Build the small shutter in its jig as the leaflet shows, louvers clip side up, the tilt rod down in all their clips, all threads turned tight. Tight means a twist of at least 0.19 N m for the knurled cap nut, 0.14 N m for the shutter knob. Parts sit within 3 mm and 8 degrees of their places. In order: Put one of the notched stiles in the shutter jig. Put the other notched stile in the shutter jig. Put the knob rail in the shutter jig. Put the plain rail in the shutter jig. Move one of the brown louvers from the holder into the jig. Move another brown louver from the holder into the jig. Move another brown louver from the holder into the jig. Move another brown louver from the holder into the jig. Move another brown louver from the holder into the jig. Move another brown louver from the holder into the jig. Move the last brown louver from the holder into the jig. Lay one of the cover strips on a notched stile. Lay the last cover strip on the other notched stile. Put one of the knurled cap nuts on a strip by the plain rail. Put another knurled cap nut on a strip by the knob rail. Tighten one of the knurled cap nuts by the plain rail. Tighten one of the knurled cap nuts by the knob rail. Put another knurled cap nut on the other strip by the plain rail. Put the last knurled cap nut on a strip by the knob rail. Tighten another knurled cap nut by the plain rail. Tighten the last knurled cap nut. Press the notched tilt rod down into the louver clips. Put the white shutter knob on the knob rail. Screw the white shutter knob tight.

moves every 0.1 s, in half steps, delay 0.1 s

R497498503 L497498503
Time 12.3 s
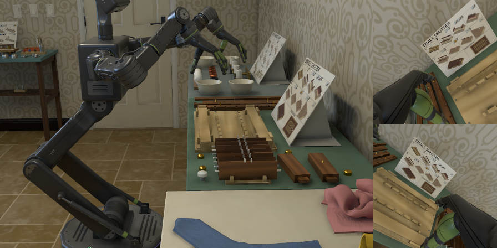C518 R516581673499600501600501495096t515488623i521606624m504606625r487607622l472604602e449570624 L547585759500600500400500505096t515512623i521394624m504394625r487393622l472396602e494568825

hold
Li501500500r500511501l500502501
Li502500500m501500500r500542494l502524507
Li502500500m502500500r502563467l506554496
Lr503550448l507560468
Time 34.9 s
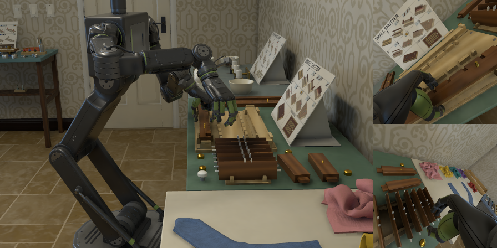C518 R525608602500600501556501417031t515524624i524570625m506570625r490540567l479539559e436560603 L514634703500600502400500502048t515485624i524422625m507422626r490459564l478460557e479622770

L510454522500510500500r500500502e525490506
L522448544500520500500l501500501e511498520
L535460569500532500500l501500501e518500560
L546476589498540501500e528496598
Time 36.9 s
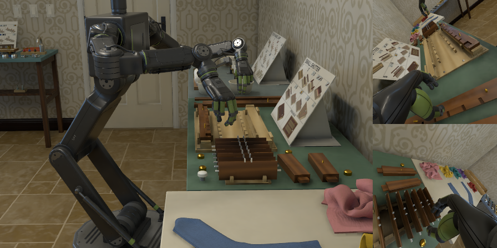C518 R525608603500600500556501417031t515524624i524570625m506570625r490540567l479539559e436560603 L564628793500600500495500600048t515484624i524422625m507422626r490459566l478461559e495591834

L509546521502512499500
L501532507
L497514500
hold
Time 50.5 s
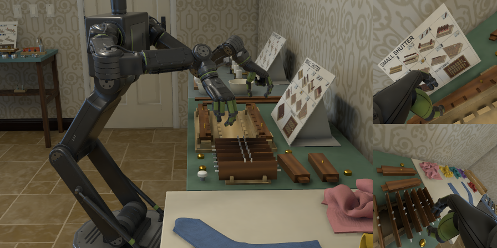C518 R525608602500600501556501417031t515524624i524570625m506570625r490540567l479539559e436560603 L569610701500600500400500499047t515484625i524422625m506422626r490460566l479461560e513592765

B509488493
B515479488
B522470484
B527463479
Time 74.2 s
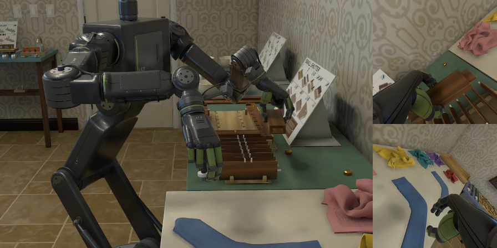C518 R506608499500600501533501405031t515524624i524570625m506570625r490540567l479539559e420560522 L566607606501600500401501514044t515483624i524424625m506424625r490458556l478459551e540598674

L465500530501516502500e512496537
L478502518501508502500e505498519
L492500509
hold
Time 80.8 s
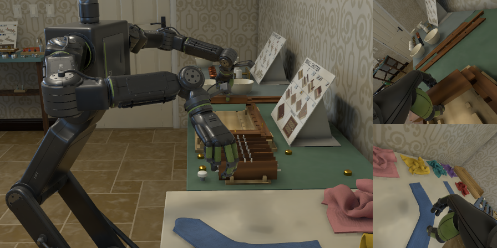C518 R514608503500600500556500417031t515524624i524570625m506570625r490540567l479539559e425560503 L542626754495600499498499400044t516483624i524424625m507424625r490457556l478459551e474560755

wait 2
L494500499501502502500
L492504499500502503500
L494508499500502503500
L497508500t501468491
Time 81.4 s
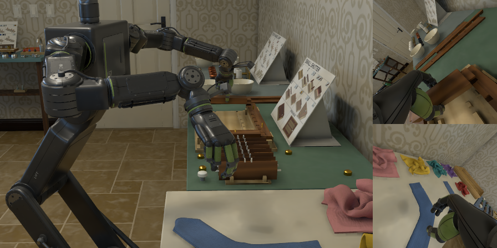C518 R514608503500600500556501417031t515524624i524570625m506570625r490540567l479539559e425560503 L541627754494600499497499400044t517483624i524424625m507424625r490457556l478459551e473560755

L497508500
L499506498
L504502499
L509498498
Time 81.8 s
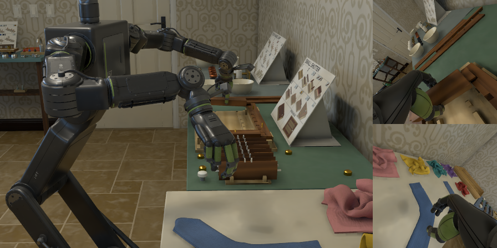C518 R514608503500600500556500417031t515524624i524570625m506570625r490540567l479539559e425560503 L541629754494600500497499400044t516483624i524424625m507424626r490457556l478459551e474561754

L504498499500500497500
L500498500501500494500
L497500500499500493500
L494502499
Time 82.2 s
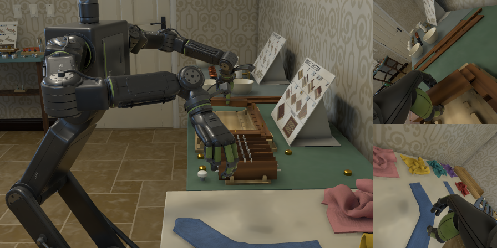C518 R514608503500600500556500417031t515524624i524570625m506570625r490540567l479539559e425560503 L542630754496600500497500400044t515483624i523424625m506424626r490457556l478459551e474561754

L494502499
L494502499
hold
hold
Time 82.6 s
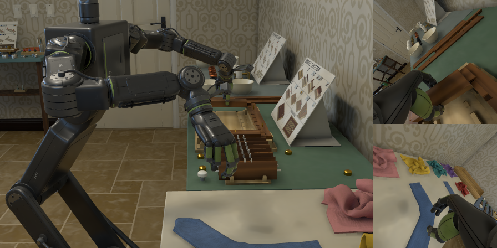C518 R514608503500600500556501417031t515524624i524570625m506570625r490540567l479539559e425560503 L542631754497600499497499400044t515483624i523424625m506424626r490457556l478459551e473561755

hold
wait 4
L499498498500498500500
L499500498
L499500498500498500500
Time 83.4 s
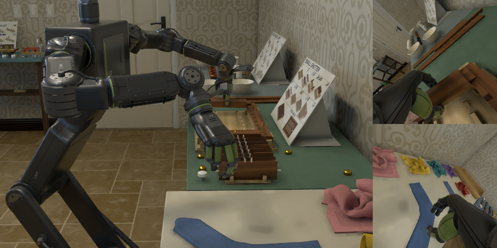C518 R514608503500600500556500417031t515524624i524570625m506570625r490540567l479539559e425560503 L542631754497600499497499400044t515483624i523424625m506424626r490457556l478459551e473561754

L498498501
L498498501
L499500498
L497500497500500497500
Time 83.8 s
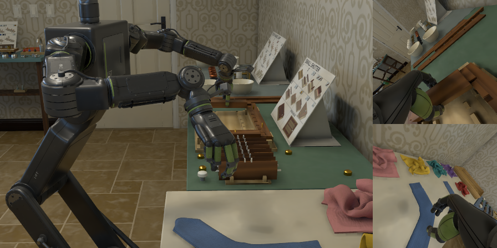C518 R514608503500600500556500417031t515524624i524570625m506570625r490540567l479539559e425560503 L542632754497600499498499400044t515483624i523424625m506424626r490457556l478459551e474562754

L496500498
L496500501500500497500
hold
L497500500
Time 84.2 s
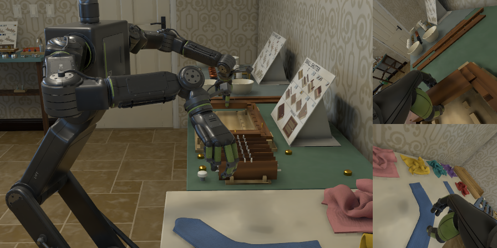C518 R514608503500600500556500417031t515524624i524570625m506570625r490540567l479539559e425560503 L542632754498600499498499400044t515483624i523424625m506424626r490457556l478459551e473562754

L499502498500500497500
L499506498
L497504500
L497502500
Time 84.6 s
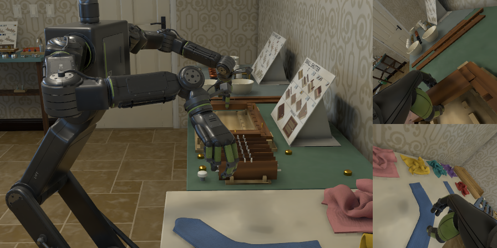C518 R514608503500600500556501417031t515524624i524570625m506570625r490540567l479539559e425560503 L542634754500600500498500400044t515483624i523424625m506424626r490457556l478459551e473562754

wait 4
Lt501483497i499509498m500508498
Lt499500500i500501500m500501500
Lt500502500i500498500m500498500
Lt500504500i500496500m500496500
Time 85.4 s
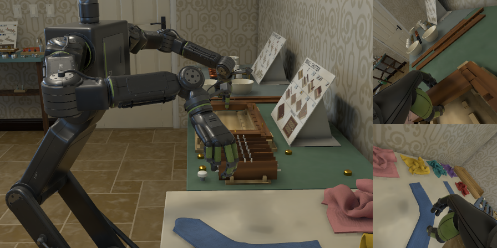C518 R514608503500600500556501417031t515524624i524570625m506570625r490540567l479539559e425560503 L542634754500600500498500400047t515485625i524423625m507423626r490457556l478459551e473562754

Lt500507500i500492500m500492500r500501502l500501501
Lt500506500m500494500r500504503l501503503
Lt500502500i500498500m500497500r500501505l501502505
Lt500499500r500501503
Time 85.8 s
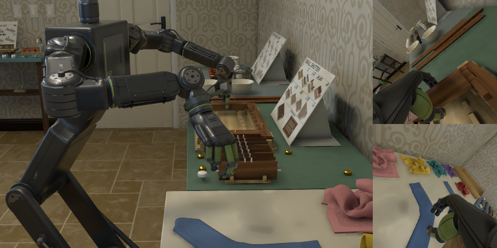C518 R514608503500600500556501417031t515524624i524570625m506570625r490540567l479539559e425560503 L542634754500600500498500400061t515491625i524416625m507416626r490460559l479461554e473562754

L497492500i500501500m500501500r500499505l500500502
L497480500t500499500l500500502
L498460501
L498440501r500500502l501500502
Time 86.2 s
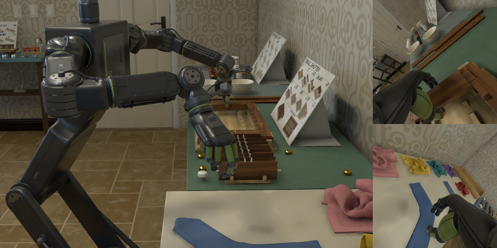C518 R514608503500600500556501417031t515524624i524570625m506570625r490540567l479539559e425560503 L542630754500600500498500400059t515490625i524417625m507417626r490459564l478461557e472561755

L497440500
L499458498l500500502
L500476500r500501501
L497490500l500500501
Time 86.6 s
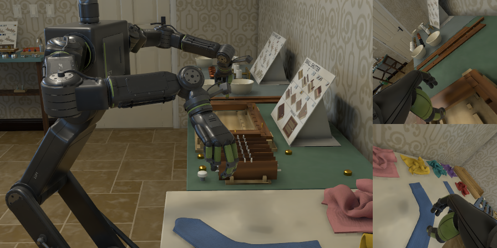C518 R514608502500600500556500417031t515524624i524570625m506570625r490540567l479539559e425560503 L542621754500600500498500400058t515490625i524417625m507417626r490459565l478461559e471558756

L497496500
hold
hold
L499498486500506500500t500488500i500512500m500512500
L498498468500516500500
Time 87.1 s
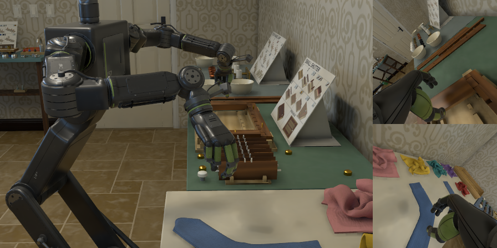C518 R514608503500600500556500417031t515524624i524570625m506570625r490540567l479539559e425560503 L542621752500600499496499400053t515487625i524420626m507420626r490460566l479461560e471558756

L496498444500528500500t500489500i500512500m500513500
L497496423500538500500t500490500i500512500m500512500
L498498404500546500500t500490500i500505500m500506500e507502497
L497498397499552498500t500496500i500506500m500506500e511504494
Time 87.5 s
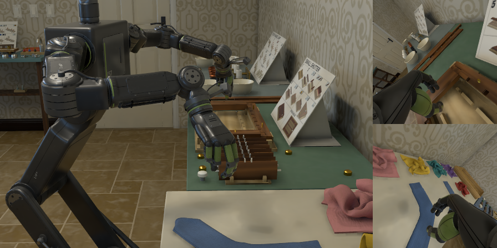C518 R514608503500600500556500417031t515524624i524570625m506570625r490540567l479539559e425560503 L542621737499600500469500405023t515473625i524435626m507436626r490460566l479461560e472559755

L498498392499556498500t500495500e518510488
L498498392500554500500t500495498i500504499m500504498e523514487
L496498393500554500500t500497500i500501500m500500499
L496498393498554501500
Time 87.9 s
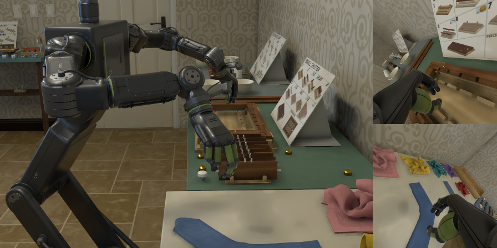C518 R514608502500600500556501417031t515524624i524570625m506570625r490540567l479539559e425560503 L542620716500600501437500422014t515467624i524439625m507440625r490460566l479461560e475560754

L498498392497554500500
L499498393499554498500
L497498394500554500500
L498498392500554500500
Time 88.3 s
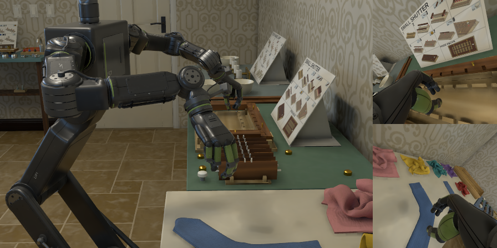C518 R514608502500600500556501417031t515524624i524570625m506570625r490540567l479539559e425560503 L542621692500600501411500454015t515468625i524438626m507438625r490460566l479461560e482565749

L496498393499554498500
L496498393497554500500e537516460
L499498393497554500500e539514456
L497498394499554498500e538516452
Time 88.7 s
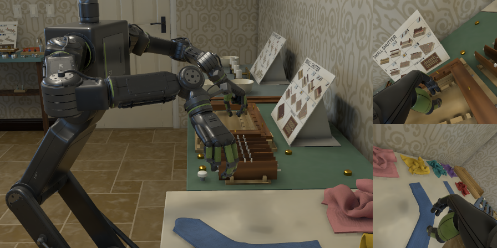C518 R514608502500600500556500417031t515524624i524570625m506570625r490540567l479539559e425560503 L542621665500600501400500499015t515468625i524438626m507438625r490460566l479461560e492571738

L496498393500554500500e538516449
L497498394500554500500e539512443
L499498393497554500500e536510443
L498498392497554500500e537508437
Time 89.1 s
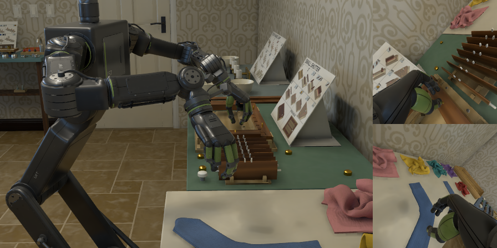C518 R514608502500600500556501417031t515524624i524570625m506570625r490540567l479539559e425560503 L542621644500600501406500535015t515468625i524438626m507438625r490460566l479461560e499573729

L497496394497554500500
L499496396500554500500
L497498394500554500500
L497498394497554500500
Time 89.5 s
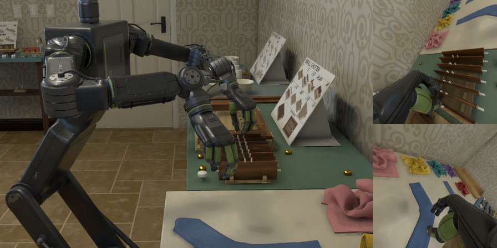C518 R514608502500600501556501417031t515524624i524570625m506570625r490540567l479539559e425560502 L542620620500600502429499570015t515468625i524438626m507438625r490460566l479461560e507575714

L497498394497554500500
L497496394497554500500
L499498396500554500500
L499498396500552500500
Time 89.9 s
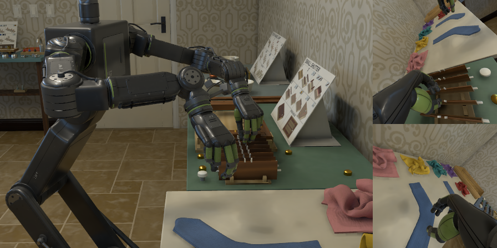C518 R514608502500600501556501417031t515524624i524570625m506570625r490540567l479539559e424560502 L542621593500600501469499595015t515468625i524438626m507438625r490460566l479461560e513574688

L497500407497548500500
L498502424497540500500
L498506450499528498500
L496508473499516498500
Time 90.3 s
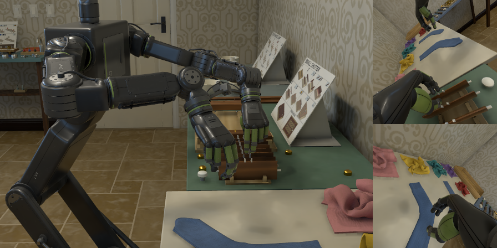C518 R514608502500600501556501417031t515524624i524570625m506570625r490540567l479539559e424560502 L542622575500600501498499600015t515468625i524438626m507438625r490460566l479461560e511573667

L498504491
hold
hold
L498498504
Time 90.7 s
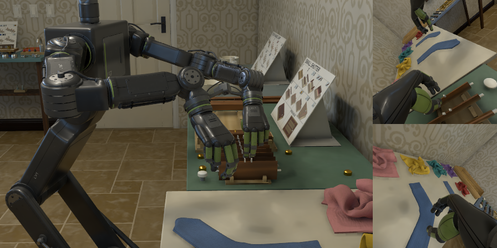C518 R514608502500600501556501417031t515524624i524570625m506570625r490540567l479539559e425560502 L542622573500600501501499600015t515468625i524438626m507438625r490460566l479461560e510574664

Le502492499
hold
hold
hold
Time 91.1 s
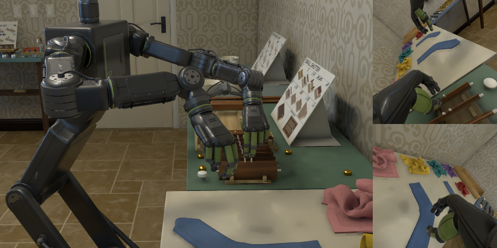C518 R514608502500600501556501417031t515524624i524570625m506570625r490540567l479539559e425560502 L542623574501600501501499600015t515468625i524438626m507438625r490460566l479461560e511573665

hold
hold
L499498506
L498498507
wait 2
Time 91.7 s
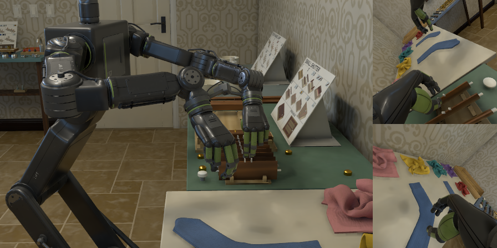C518 R514608502500600501556501417031t515524624i524570625m506570625r490540567l479539559e425560502 L542623574501600500501500600015t515468625i524438626m507438625r490460566l479461560e511573665

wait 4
L498500504500502500500
L499506506
L499516506
L498522504
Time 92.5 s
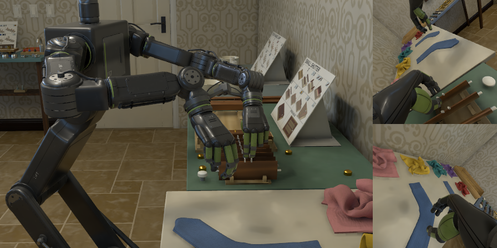C518 R514608502500600501556501417031t515524624i524570625m506570625r490540567l479539559e425560502 L542625575500600501502499600015t515468625i524438626m507438625r490460566l479461560e511574665

L497524503
L497526503
L498526504
L500524503
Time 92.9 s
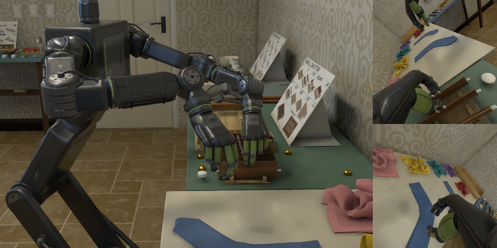C518 R514608502500600501556501417031t515524624i524570625m506570625r490540567l479539559e425560502 L542630575500600501502499600015t515468625i524438626m507438625r490460566l479461560e510576665

L498516501
L497508503
L497502503
hold
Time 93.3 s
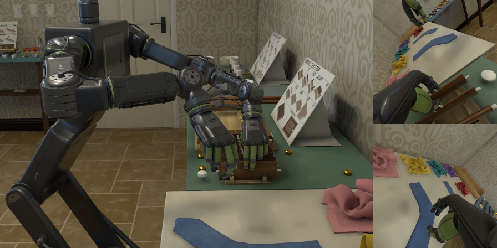C518 R514608502500600501556501417031t515524624i524570625m506570625r490540567l479539559e425560502 L542634575500600501502499600015t515468625i524438626m507438625r490460566l479461560e509578664

hold
hold
Lt500494500i500506500m500504501
hold
Lt500494500i500507500m500505500
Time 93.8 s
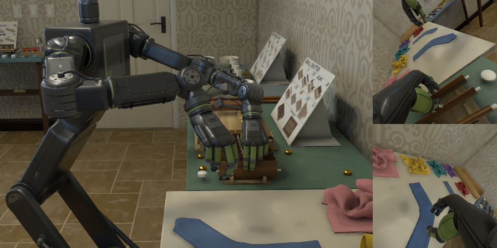C518 R514608502500600501556501417031t515524624i524570625m506570625r490540567l479539559e425560502 L542634574500600501502499600008t515464625i524442626m507441626r490460566l479461560e509578664

Lt500499499i500502499m500506499
Lt500499499m500506499
Lt500492498i499505499m499502499
Lt501484495i499507498m499503497r500500498l500499498
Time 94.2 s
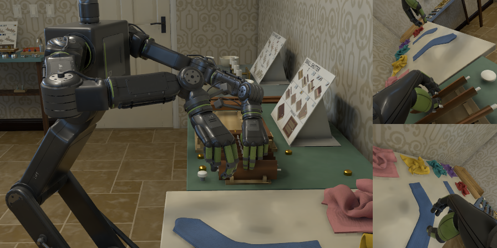C518 R514608502500600501556501417031t515524624i524570625m506570625r490540567l479539559e425560502 L542634574501600501502499600007t515465625i524444626m507444626r490460566l479461560e509578664

Lt502478493i498510497m499506496r500500497l501500497
L498490504m500508496r500500497l501499497
L498478504i497511496r500500497l501499497
L500456503r500500497
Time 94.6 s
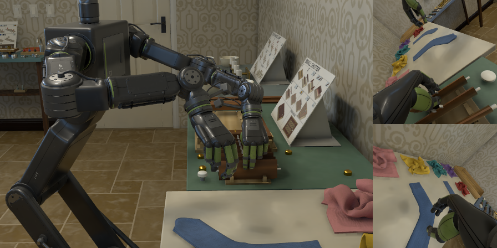C518 R514608502500600501556501417031t515524624i524570625m506570625r490540567l479539559e425560502 L542632575500600501502499600004t515462625i524444626m507443625r490460562l479460556e509578664

L498432501r500500497l500500498
L498414507
L498406520r500499497l500500498e519452521
L499420544
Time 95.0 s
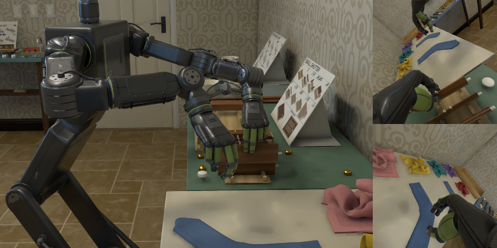C518 R514608502500600501556501417031t515524624i524570625m506570625r490540567l479539559e425560502 L542615576501600500502500600004t515462625i524444626m507443625r490460559l479460554e512570668

L500452577
L500480600500500503500r499499498l500499498
L500494608
L498498607
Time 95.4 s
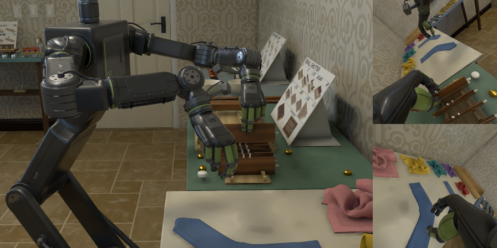C518 R514608502500600501556501417031t515524624i524570625m506570625r490540567l479539559e425560502 L542609595500600500501500600004t515462625i524444626m507443625r490458556l478459551e514569687

L500500605r500498499l500499499e490500593
L499500604
L501498607
L500500605
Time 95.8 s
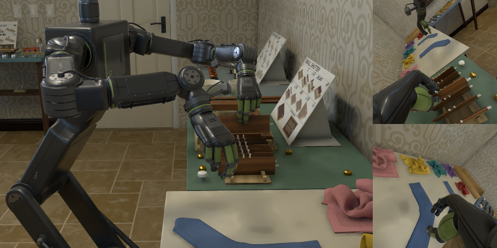C518 R514608502500600501556501417031t515524624i524570625m506570625r490540567l479539559e424560502 L542609618500600500501500600004t515462625i524444626m507443625r490457556l478458550e511569708

L500500605
L500498605500500503500
L500498605
L500498605
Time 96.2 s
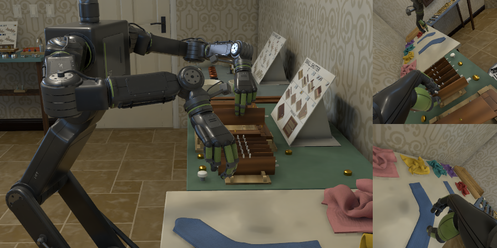C518 R514608502500600501556501417031t515524624i524570625m506570625r490540567l479539559e424560502 L542609641499600500501500600004t515462625i524444626m507443625r490457556l478458550e502569726

L500500605e459484564
L500500605e458480559
L500498605501500502500
L500498605
